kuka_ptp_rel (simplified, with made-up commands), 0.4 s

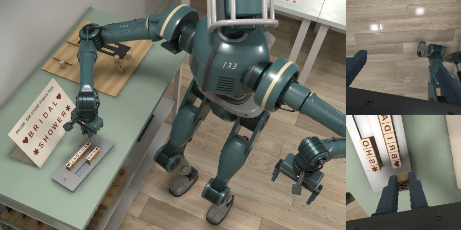R joints 67 54 -76 100 -109 92 36, 465 -295 98, 1 -12 -99, 14 -98 12, 17. L joints -40 84 67 120 100 -115 27, 296 433 302, 0 0 -100, 0 -100 0, 110. Torso joints 380. Base. Camera 1044 499 1456, -50 -35 -79, -63 78 5

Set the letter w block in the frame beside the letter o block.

R: PTP_REL {A1 2.26, A2 -16.24, A3 -1.02, A4 -20.06, A5 -2.60, A6 -0.64, A7 -2.68}
R: GRIP(0.0)
L: PTP_REL {A1 0.05, A2 0.01, A3 0.06, A4 0.12, A5 0.08, A6 -0.07, A7 0.15}
